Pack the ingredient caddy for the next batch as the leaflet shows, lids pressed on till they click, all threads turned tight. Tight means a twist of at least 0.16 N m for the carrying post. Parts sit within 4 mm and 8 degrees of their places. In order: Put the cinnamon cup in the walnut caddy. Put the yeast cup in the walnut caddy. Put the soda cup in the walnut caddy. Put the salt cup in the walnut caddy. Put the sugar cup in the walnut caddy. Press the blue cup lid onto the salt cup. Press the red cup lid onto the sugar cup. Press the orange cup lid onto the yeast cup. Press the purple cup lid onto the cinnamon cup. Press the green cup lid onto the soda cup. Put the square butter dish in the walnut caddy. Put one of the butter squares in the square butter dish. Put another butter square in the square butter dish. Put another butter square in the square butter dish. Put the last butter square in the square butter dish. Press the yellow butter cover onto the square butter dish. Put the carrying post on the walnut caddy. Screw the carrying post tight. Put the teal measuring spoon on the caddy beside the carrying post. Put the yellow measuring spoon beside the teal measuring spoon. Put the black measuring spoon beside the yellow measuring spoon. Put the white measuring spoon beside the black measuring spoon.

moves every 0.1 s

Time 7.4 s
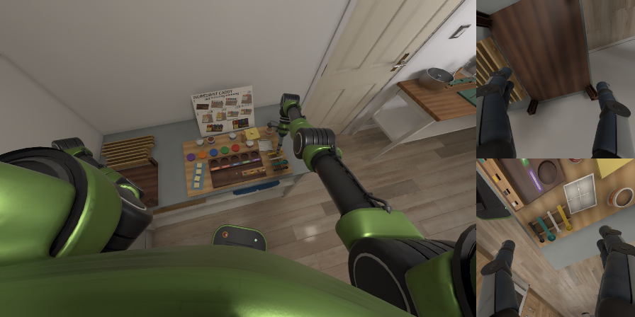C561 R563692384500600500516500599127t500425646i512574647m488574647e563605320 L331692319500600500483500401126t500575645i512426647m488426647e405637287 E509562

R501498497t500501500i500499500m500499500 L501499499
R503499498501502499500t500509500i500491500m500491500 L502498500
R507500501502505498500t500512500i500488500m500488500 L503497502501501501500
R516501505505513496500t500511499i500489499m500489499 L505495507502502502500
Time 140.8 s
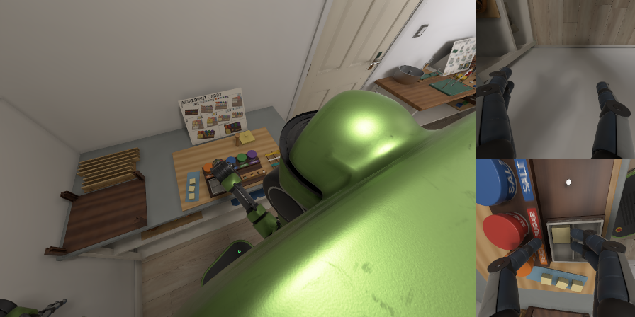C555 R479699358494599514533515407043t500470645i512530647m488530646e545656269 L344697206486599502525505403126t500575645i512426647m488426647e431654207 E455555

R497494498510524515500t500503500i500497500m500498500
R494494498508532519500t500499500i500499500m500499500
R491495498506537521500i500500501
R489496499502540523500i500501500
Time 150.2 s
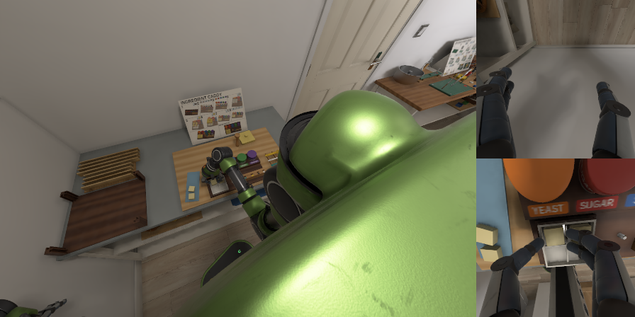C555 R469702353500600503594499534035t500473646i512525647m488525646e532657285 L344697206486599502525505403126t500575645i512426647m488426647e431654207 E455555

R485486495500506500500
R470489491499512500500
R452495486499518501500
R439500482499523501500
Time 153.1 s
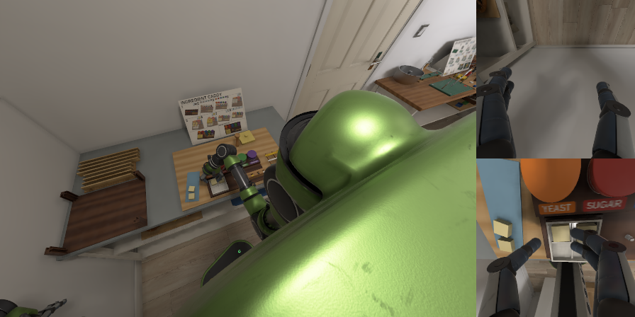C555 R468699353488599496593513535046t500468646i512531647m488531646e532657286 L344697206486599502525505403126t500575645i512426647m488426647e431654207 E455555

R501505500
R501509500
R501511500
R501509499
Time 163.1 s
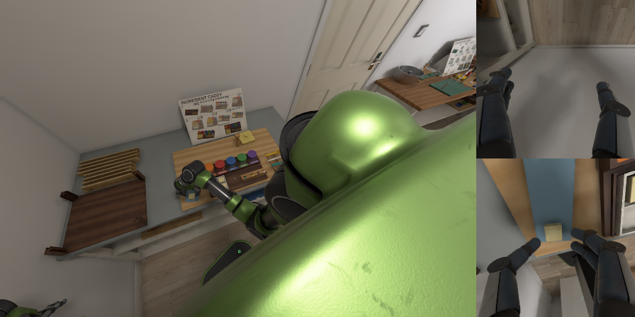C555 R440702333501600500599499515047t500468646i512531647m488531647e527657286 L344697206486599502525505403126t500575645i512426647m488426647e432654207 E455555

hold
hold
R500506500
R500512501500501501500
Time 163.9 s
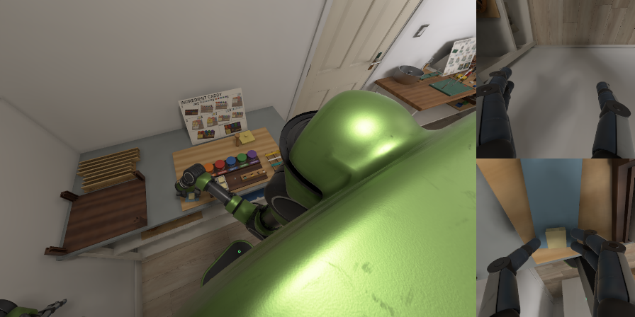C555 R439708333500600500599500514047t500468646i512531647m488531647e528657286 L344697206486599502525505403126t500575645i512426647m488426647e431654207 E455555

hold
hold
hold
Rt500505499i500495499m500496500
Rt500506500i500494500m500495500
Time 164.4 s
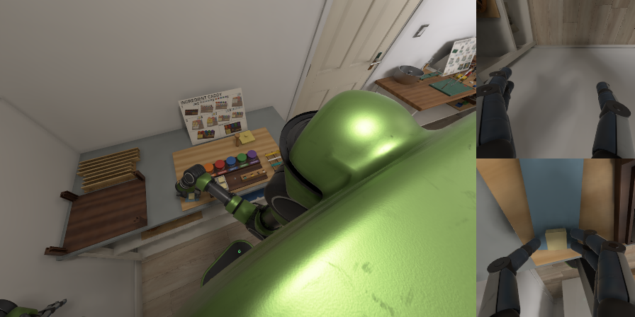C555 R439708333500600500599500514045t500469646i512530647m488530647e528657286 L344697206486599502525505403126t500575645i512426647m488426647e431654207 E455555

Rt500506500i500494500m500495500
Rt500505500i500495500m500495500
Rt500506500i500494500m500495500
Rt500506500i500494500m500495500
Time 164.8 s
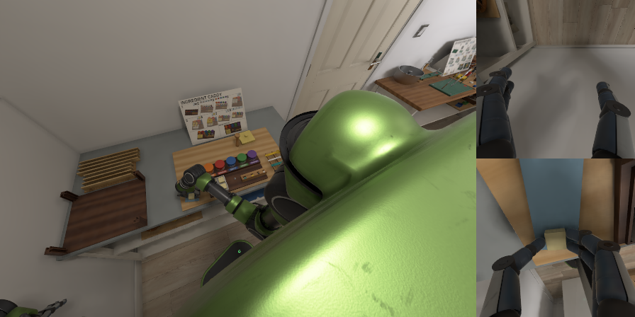C555 R439708333500600500599500514031t500476646i512523647m488524647e528657286 L344697206486599502525505403126t500575645i512426647m488426647e431654207 E455555

Rt500501500i500498500m500495500
Rt500503499i500498499m500498499
R501499500t500504498i500497499m500498499
R502493500t500506498i500496499m500497499
R507486501500499500500
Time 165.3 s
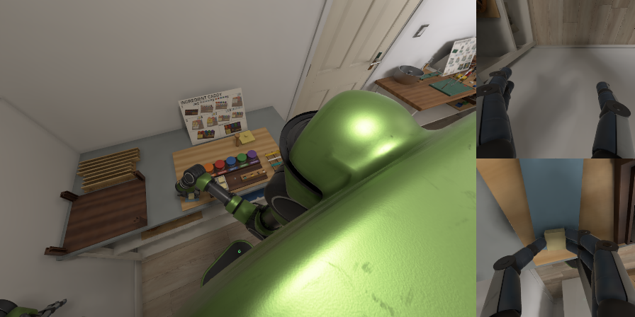C555 R439708333500600500599500514029t500477645i512522647m488523647e528657286 L344697206486599502525505403126t500575645i512426647m488426647e431654207 E455555

R522482505500496500500
R540481510500492500500
R556482515500489500500
R566484517500488500500
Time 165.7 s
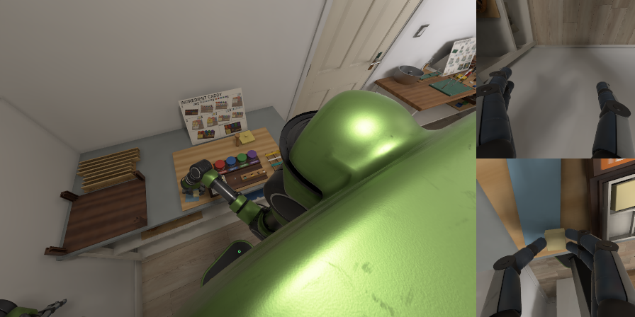C555 R449702336500600500598500520029t500477645i512522647m488523647e532657283 L344697206486599502525505403126t500575645i512426647m488426647e432654207 E455555

R568486517500488500500
R564489516500488499500
R549495512500491499500
R532501508500494499500
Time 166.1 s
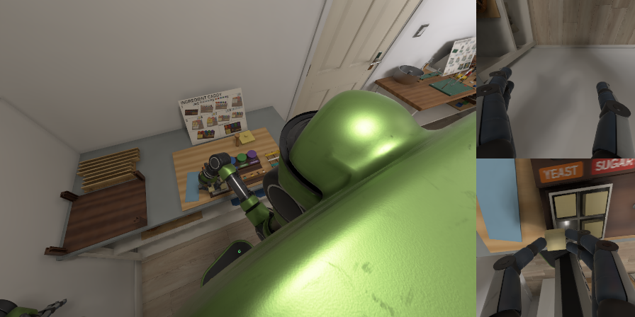C555 R469699341499600500595501533029t500477645i512522647m488523647e536657278 L344697206486599502525506403126t500575645i512426647m488426647e431654207 E455555

R517504504
hold
hold
hold
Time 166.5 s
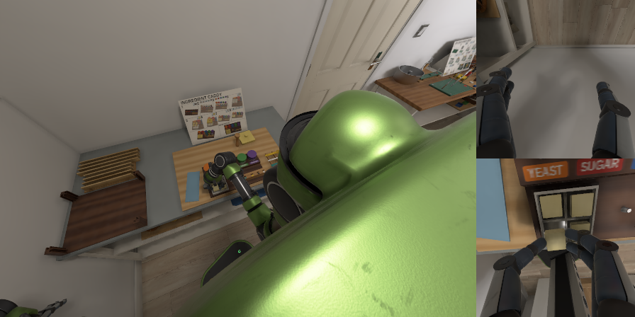C555 R473700342500600500594500535029t500477645i512522647m488523647e537657277 L344697206486599502525505403126t500575645i512426647m488426647e431654207 E455555

hold
R500502500501500499500
R500505500502501499500
R500508500
R500509499502501499500
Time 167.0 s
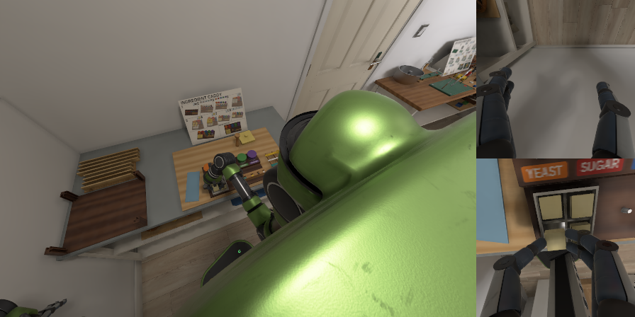C555 R473701343501600502594499535029t500477645i512522647m488523647e537657277 L344697206486599502525505403126t500575645i512426647m488426647e431654207 E455555

R500507499
hold
hold
hold
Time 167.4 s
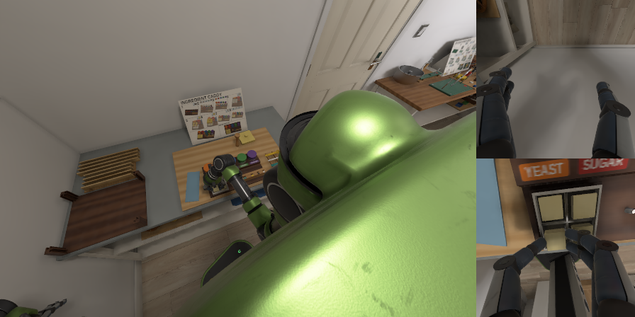C555 R473703342501600503594498534029t500477645i512522647m488523647e538657276 L344697206486599502525505403126t500575645i512426647m488426647e431654207 E455555

hold
R501500500t500502500i500498500m500498500
Rt500500501i500499500m500499500
R501499500t500498500i500501500m500501500
R501496500t500497500i500503500m500503500
R501489500500501501500t500497499i500504500m500505500
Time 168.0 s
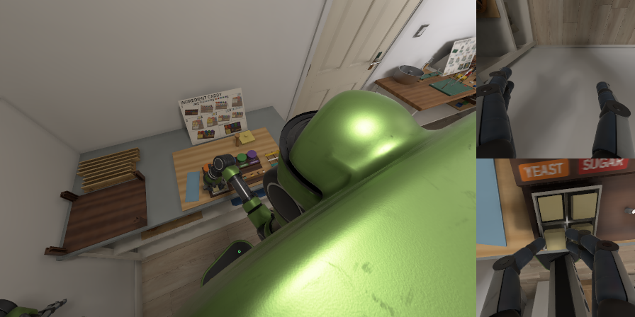C555 R473703342501600503594498534032t500475646i512524647m488524647e538657276 L344697206486599502525505403126t500575645i512426647m488426647e431654207 E455555

R502480501500503501500t500493500i500508500m500507500
R505465507500508500500
R509453516500513500500
R516451534500518500500i500501499
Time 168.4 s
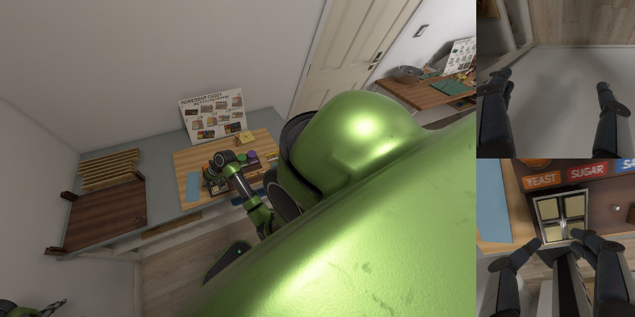C555 R474694344501600503596498527045t500469646i512531647m488531647e537657278 L344697207486599502525505403126t500575645i512426647m488426647e431654207 E455555

R523458551500521500500
R529472565499523500500
R533483572499523500500
R535490575500523500500
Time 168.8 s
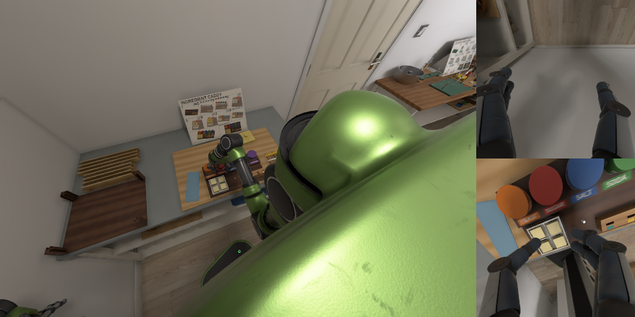C555 R482683363501600501600499503046t500468646i512531646m488531647e531657289 L344697207486599502525505403126t500575645i512426647m488426647e431654207 E455555

R535492576500523500500
R535493576501523500500
R535493576501523500500
R536494576501523500500
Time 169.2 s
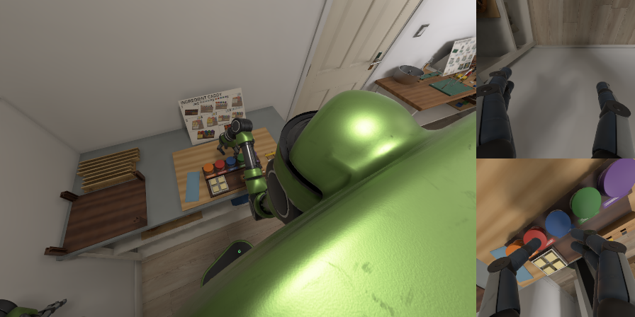C555 R493680387501600500598499478046t500468646i512531646m488531647e529654304 L344697206486599502525505403126t500575645i512426647m488426647e431654207 E455555

R535494576500523500500
R535494576500524500500
R535493576501524500500
R535493576501523500500
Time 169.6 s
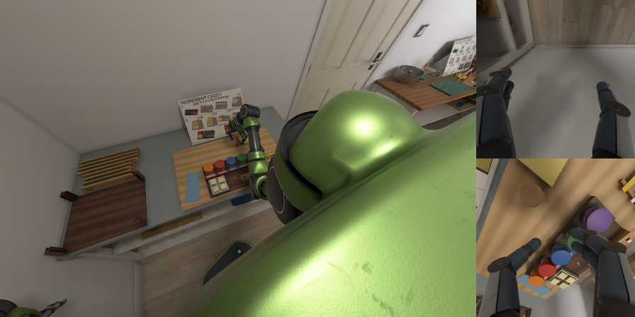C555 R504679412501600499588499453046t500468646i512531646m488531647e530648322 L344697206486599502525505403126t500575645i512426647m488426647e431654207 E455555

R534496575501523500500
R532508571501523500500
R529523565501523500500
R522541549502522500500
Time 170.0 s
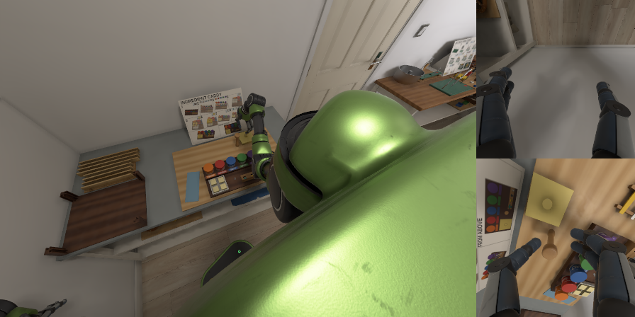C555 R514680435500600498574499432046t500468646i512531646m488531647e532637338 L344697206486599502525505403126t500575645i512426647m488426647e431654207 E455555

R515553533502520500500
R508551516502515500500
R504539506502511500500
R501523501
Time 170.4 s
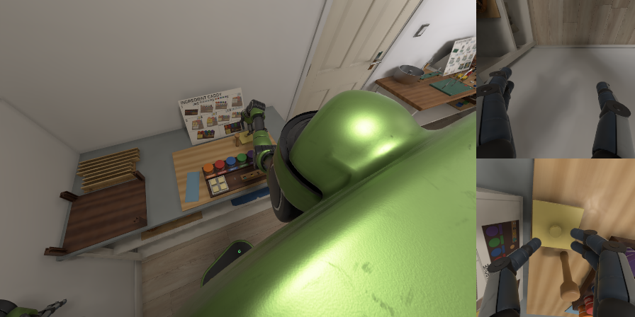C555 R518696444500600499559500420046t500468646i512531646m488531647e532633344 L344697206486599502525505403126t500575645i512426647m488426647e431654206 E455555

hold
hold
hold
hold
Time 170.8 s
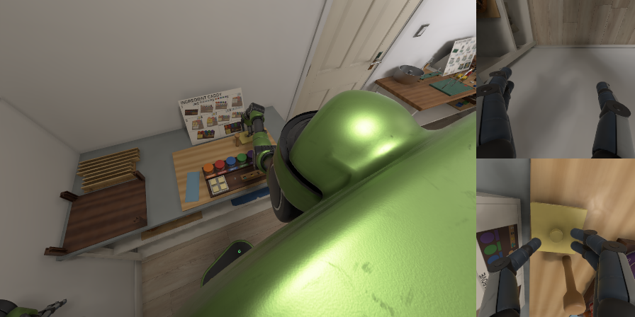C555 R518699444500600500557500418046t500468646i512531646m488531647e532633343 L344697206486599502525505403126t500575645i512426647m488426647e431654207 E455555

hold
hold
hold
R499499498
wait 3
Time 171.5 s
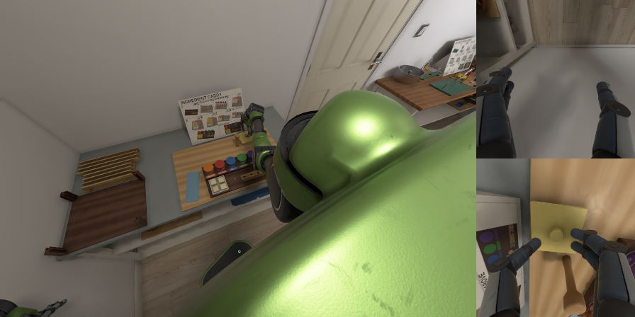C555 R518699444500600500558500418046t500468646i512531646m488531647e532633343 L344697206486599502525505403126t500575645i512426647m488426647e431654207 E455555

hold
R500505498t500506499i500495500m500494499
R499511498
R499517498t500504500i500495500m500495500
R499517499500500500500t500503500i500498500m500498500
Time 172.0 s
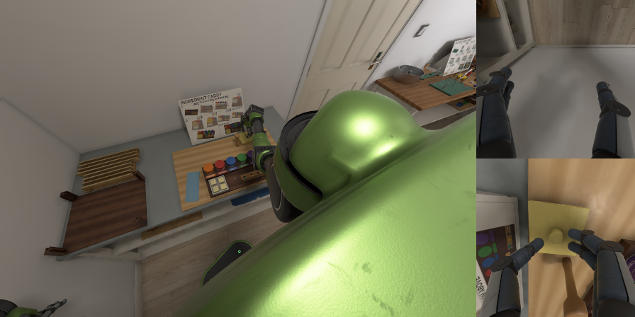C555 R518702444500600500557500418036t500473645i512526646m488526646e532633343 L344697206486599502525505403126t500575645i512426647m488426647e431654207 E455555

R500513499t500501500i500499500
hold
Rt500499500
hold
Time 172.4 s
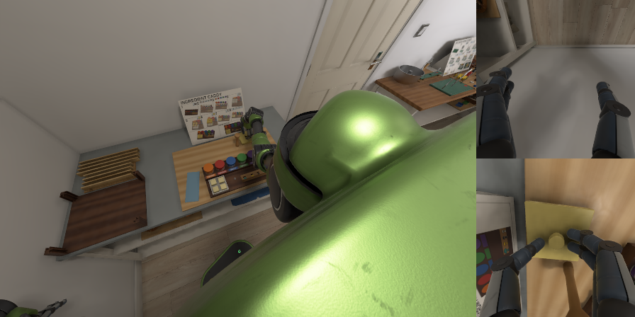C555 R517705444500600500558500418035t500474645i512526646m488526646e532632344 L344697206486599502525505403126t500575645i512426647m488426647e431654207 E455555

hold
Rt500505500i500495500m500495500
Rt500505500
Rt500505500m500495500
Rt500505500i500495500m500495500
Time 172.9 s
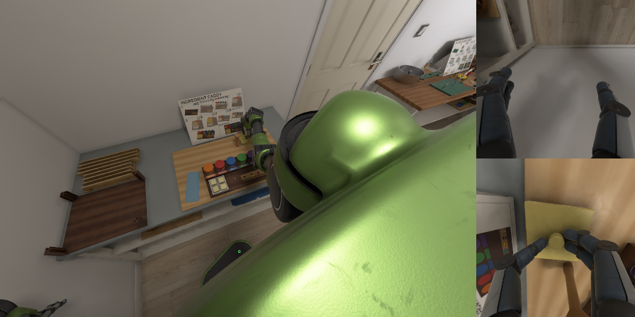C555 R518705444500600500558500418025t500479645i512521646m488520646e532632344 L344697206486599502525505403126t500575645i512426647m488426647e431654207 E455555

Rt500505500m500495500
Rt500505500i500496500m500495500
Rt500499500i500495500m500495500
Rt500499500i500500501m500495500
Rt500505498i500497499m500497499
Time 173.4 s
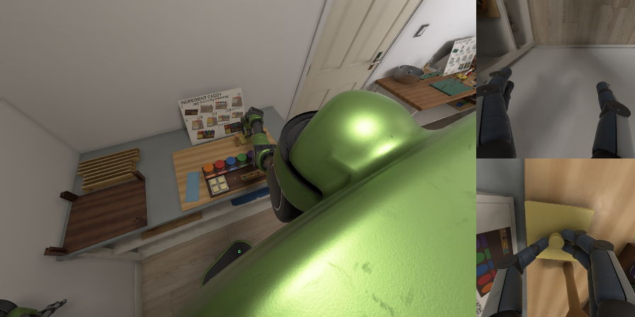C555 R518705444500600500558500418018t500481646i512517647m488515647e532632344 L344697206486599502525505403126t500575645i512426647m488426647e431654207 E455555

Rt500516494i500490496m500492496
Rt500521491i500486494m500488494
Rt500518492m500487495
R500494499500499500500i500486495m500487495
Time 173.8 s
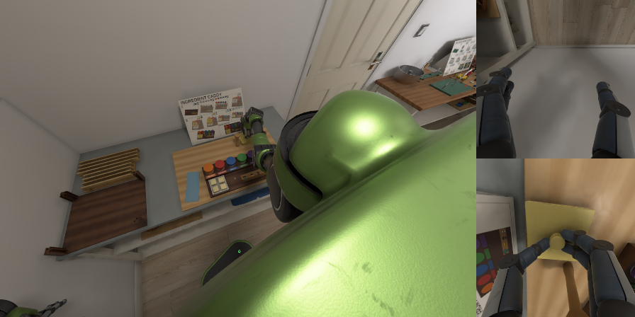C555 R518705443500600500557500418014t500485644i512516646m488514646e532632344 L344697206486599502525505403126t500575645i512426647m488426647e431654207 E455555

R500487499500498500500t500518492i500485494
R500472499500494500500m500486494
R500455498500489500500t500518492i500484494m500485494
R500439497500484501500t500519492
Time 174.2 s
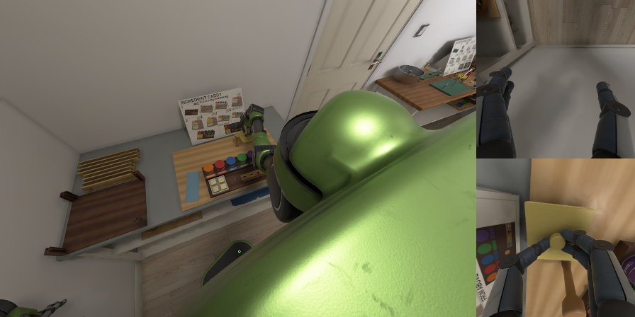C555 R517698443500600500562500421014t500485644i512516646m488514646e532633343 L344697206486599502525505403126t500575645i512426647m488426647e431654207 E455555

R499430494500480501500t500520491i500483493m500484493
R497426491500478501500t500522489i500481492m500482492
R496426488500477501500t500523489i500480491m500481492
R492430481499477501500
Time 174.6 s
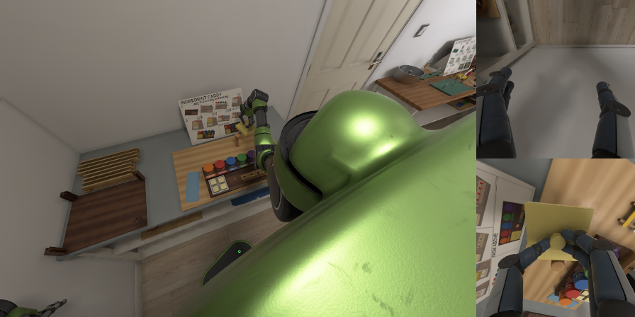C555 R517676442499600501578501437013t500485644i512516646m488514646e533632344 L344697206486599502525505403126t500575645i512426647m488426647e431654207 E455555

R488437471499478501500
R483454459499478501500
R478478448499479501500
R474500440499478501500
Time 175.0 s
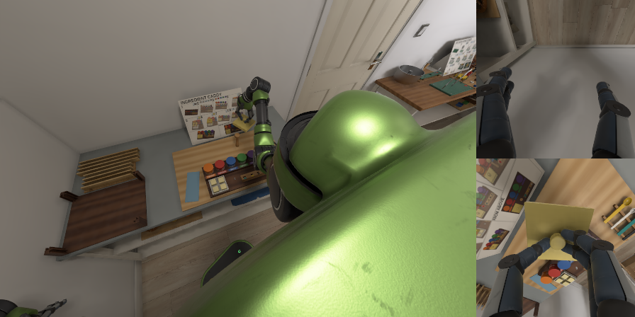C555 R512660431498600501591502458013t500486644i512516646m488514646e532634342 L344697206486599502525505403126t500575645i512426647m488426647e431654207 E455555

R472514436499478501500
R472521434499477501500
R472523434498477501500
R472524434498477501500
